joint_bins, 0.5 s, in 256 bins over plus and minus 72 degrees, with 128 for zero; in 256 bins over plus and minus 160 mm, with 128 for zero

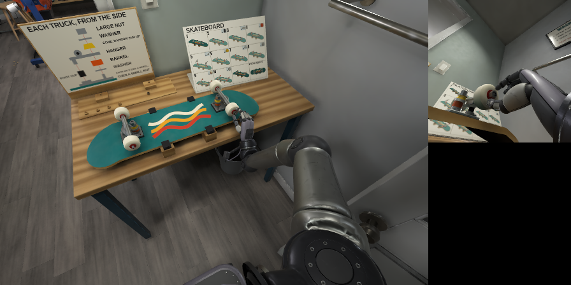R joints 72 46 44 68 -48 99 5, 590 -347 105, 100 -4 0, -1 -31 95, 14, tips 12 21 104, 13 58 105, 6 36 62, -8 34 55. Torso joints 790. Base. Head -25 52. Camera 119 -34 636, 56 -26 -79, -42 -91 0

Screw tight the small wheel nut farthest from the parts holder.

152 129 87 125 90 115 64 44 128 128 128 128 128 128 128 128 128 128 128 128 128 128 128 128 128 128
